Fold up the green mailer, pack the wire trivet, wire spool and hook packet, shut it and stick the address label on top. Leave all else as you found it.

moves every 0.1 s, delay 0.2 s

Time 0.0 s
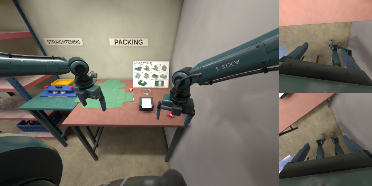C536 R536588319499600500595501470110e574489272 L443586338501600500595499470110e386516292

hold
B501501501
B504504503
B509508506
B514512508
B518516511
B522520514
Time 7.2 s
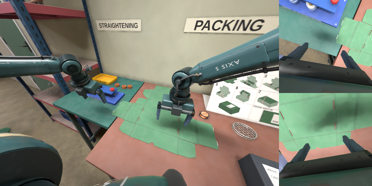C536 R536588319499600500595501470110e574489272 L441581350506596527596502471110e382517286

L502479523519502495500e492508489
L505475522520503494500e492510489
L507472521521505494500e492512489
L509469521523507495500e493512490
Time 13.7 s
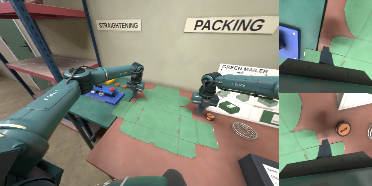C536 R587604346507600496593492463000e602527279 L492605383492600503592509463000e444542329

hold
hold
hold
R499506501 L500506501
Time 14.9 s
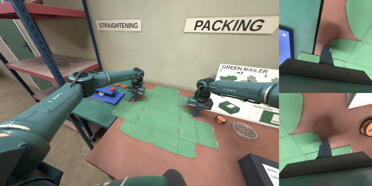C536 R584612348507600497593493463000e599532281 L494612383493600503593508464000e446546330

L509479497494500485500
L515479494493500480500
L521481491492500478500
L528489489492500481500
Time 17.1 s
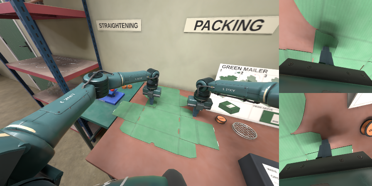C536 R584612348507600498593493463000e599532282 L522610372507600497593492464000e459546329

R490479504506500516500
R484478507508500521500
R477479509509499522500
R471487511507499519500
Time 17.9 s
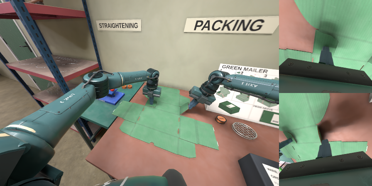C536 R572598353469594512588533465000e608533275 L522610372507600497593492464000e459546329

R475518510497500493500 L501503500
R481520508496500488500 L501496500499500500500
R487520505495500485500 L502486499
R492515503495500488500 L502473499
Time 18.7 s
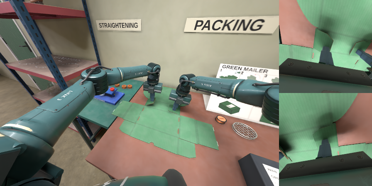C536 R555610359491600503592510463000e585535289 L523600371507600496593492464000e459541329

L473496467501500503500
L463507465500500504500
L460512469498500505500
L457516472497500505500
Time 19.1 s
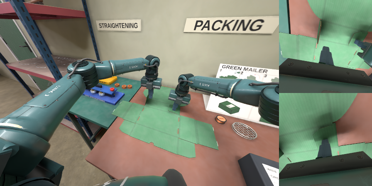C536 R555610359492600503592508463000e584535290 L517590363505600498593494463000e448535329

L455518474496500505500
L455518475496500505500
L456518475497500506500e466501490
L456517474497501506500
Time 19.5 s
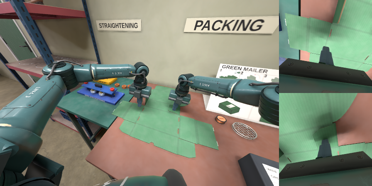C536 R555610359492600503592508463000e584535290 L499596350498600495593500463000e430537328

L457516475497501505500
L464514479497500504500
L474510485497500503500
L486505492
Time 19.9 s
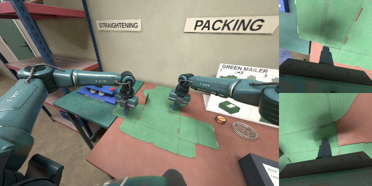C536 R555609359492600503592508463000e584535290 L480603339490599492592506462000e414538322

hold
hold
hold
L500501501
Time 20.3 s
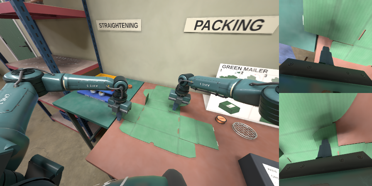C536 R555609359492600503592508463000e584535290 L473606335488599489592507462000e409539319

hold
L500501501
L500501501
hold
L500501501
hold
L501501501
L501506501
L500512500
L501514499
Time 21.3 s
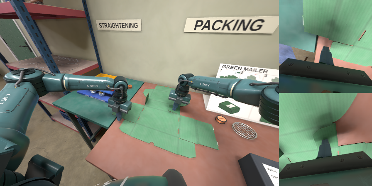C536 R555609359492600503592508463000e584535290 L472606335488599489592507462000e409539320

L504512499
L506507499
L506501498
L506495498500500499500
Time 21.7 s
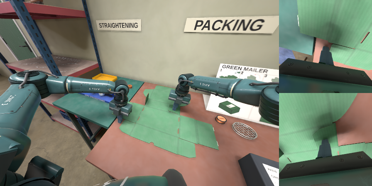C536 R555609359492600503592508463000e584535290 L473611335488599489592507462000e410541320

L504487499499499497500
L506480499497499491500
R500504500500500500500 L510478497495498485500
L516478495492497480500
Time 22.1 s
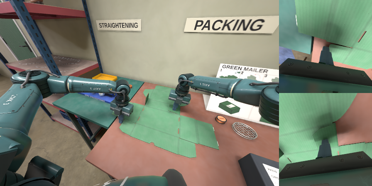C536 R556609359492600503592508463000e585535290 L475609334489599489593506463000e410541320

L522480493491497478500
L528487491493497481500
L531495489495498486500e502503502
L531502488e512501508
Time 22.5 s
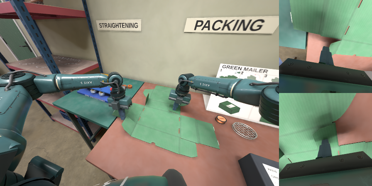C536 R556609359493600503592508463000e585535290 L481600332515597479592479467000e403541316

L529508488500500500500e522500513
L528513489502500505500
R499503499 L525516491503501507500
R498496499 L519519493504502511500
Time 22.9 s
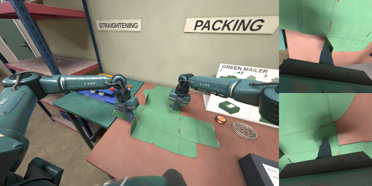C536 R556610359493600503592508463000e584535290 L493600327526593475590467470000e408542319

R498486499 L513520495506502515500
R499472500 L507516498505502513500
R499464500 L503510499504501508500
R498462499 L500506500
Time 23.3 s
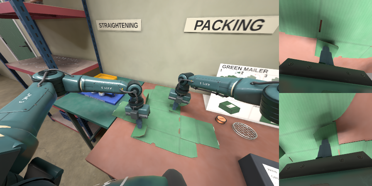C536 R555607359492600503593508463000e585534289 L502608323509598481593485466000e423542326

R497466493 L500504500
R497481476499500498500e515476487 L500504500
R497496457498500497500e524474481
R502507449497500497500
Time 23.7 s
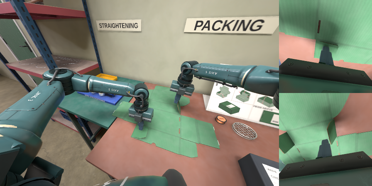C536 R554592357492600503593508463000e586525287 L503610323502599484593493465000e428542327

R509512449496500498500
R513516451494500499500
R515517452494500498500
R515517452494500498500e521496480
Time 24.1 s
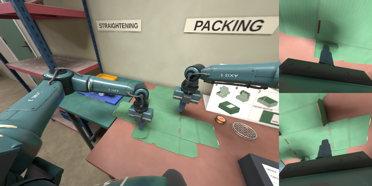C536 R555593337497600500593503463000e598517279 L503610323502599484593493465000e428542327

R515517451494500498500e520496480
R515517451494500498500
R514516453494500499500e523510480
R512513461495500499500e521513482
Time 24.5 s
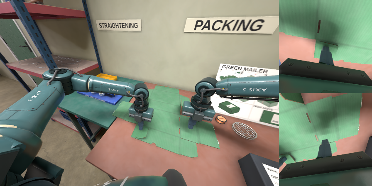C536 R561600316500600492593497463000e607515270 L503610323502599484593493465000e428542327

R509510471496500499500
R505505485
R502502495
hold
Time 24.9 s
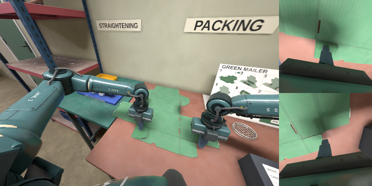C536 R566606299502599485593493463000e616519262 L503610323502599484593493465000e428542327

hold
R501506502500499500500
R503512503500498500500e501511503
R502514503500498500500e502516504
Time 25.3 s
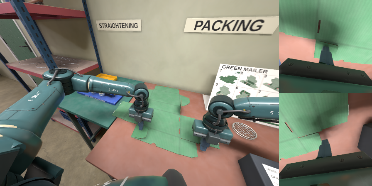C536 R567606298502599484593493463000e616519261 L503610323502599484593493465000e428542327

R499512503500498500500e500513505
R496508503e498509506
R494502503e497503505
R495494503500500501500
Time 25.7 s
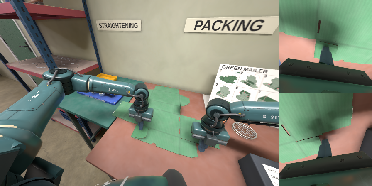C536 R567611299502599484594492466000e617524263 L503610323502599484593493465000e428542327

R496487502501500503500
R494481503504501509500
R490478504506503515500
R484478507507503521500
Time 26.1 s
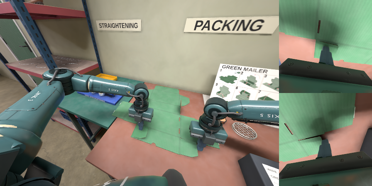C536 R566609299501599485594493467000e617524263 L503610323502599484593493465000e428542327

R477480509508503523500
R471487511507503520500 L501504500499501500500
R467497513505502514500e499507505
R468505513e490501519
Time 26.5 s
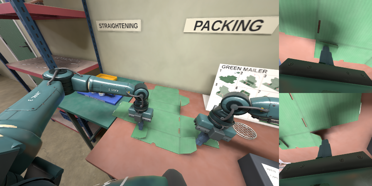C536 R562601301479598493592517464000e624526253 L503610324502599485593493465000e428542328

R470507511500500500500e483496527 L500504500
R472512510499500496500
R475517510498499493500
R481520508496498488500
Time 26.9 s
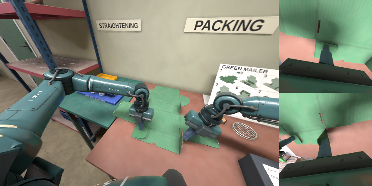C536 R549599306464593499587533463000e620527259 L503610323501599484593493464000e429542328

R487520505494498485500
R492515503496498488500
R497511502497499492500
R500506501
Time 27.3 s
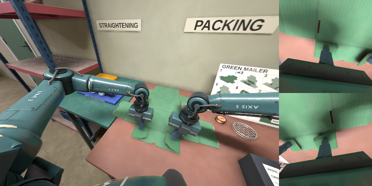C536 R539606309478597493591519464000e607526274 L503609323501599484593493464000e429542327

hold
hold
L501497499499500500540
L502489499499499500540
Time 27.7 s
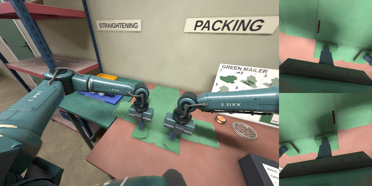C536 R538609310488599489593508464000e602525278 L503609324501599484593493464000e429542328

L503478499500499499540
L503471499500499499540
L503468499499499500540
L503470501500499500540e502482499
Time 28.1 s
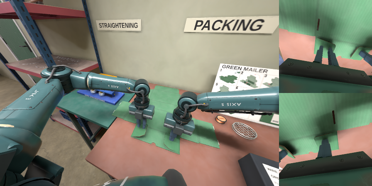C536 R538609310488599489593508464000e602525278 L504603323502599484594493465022e429539328

L504476512502499500540
L505484525504499501540
L506493536507500501540
L506500542508500501540
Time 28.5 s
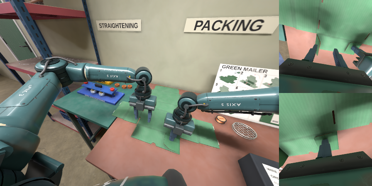C536 R538609310488599489593508464000e602525278 L505592324502599485594493467053e429533327

L503508543507500501535
L501516540506500501500
L496526533504500500500
L493533525
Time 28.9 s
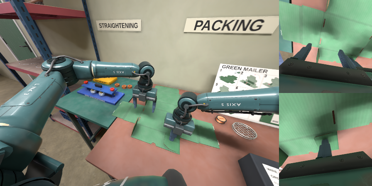C536 R538609310488599489593508464000e602525278 L507592343501600496594498466094e434532328

L493532517
L496525510
L498520504
R500504501 L500518501
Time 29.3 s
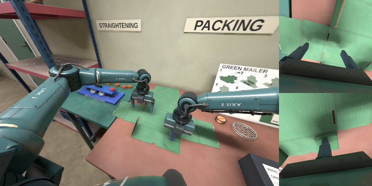C536 R538609310488599489593508464000e602525278 L505605353501600498594499467106e435539329

R500496501 L500515500e502503501
R500486501 L500512501
R499473501 L500510501
R500466500 L499514500500500501500
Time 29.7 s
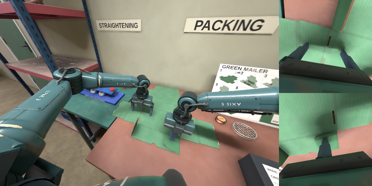C536 R537608310488599489593508464000e602525278 L505611353501600498594498466106e435542329

R500464498e502479490 L499517500
R501467493500499499500 L499519500
R505479476502499496500 L499520500
R509494461504500494500
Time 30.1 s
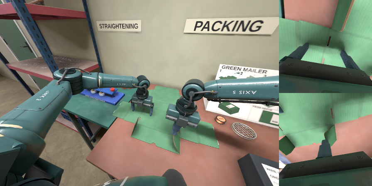C536 R537593309488599490593508464000e603518276 L505612354502600499594498466106e435542329

R509507461504500494500
R507514470503500495500
R505518485501500497500
R503518498
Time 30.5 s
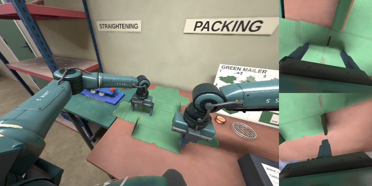C536 R540591295495600495594503465000e607511269 L505611354502600499594498466106e435542330

R501511503e497502504
R500504503
hold
hold
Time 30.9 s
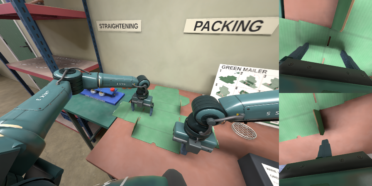C536 R541597291498600497594501465000e607512269 L505611354502600499594498466106e435542329

hold
hold
R501501503
R501502504
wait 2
R501501502
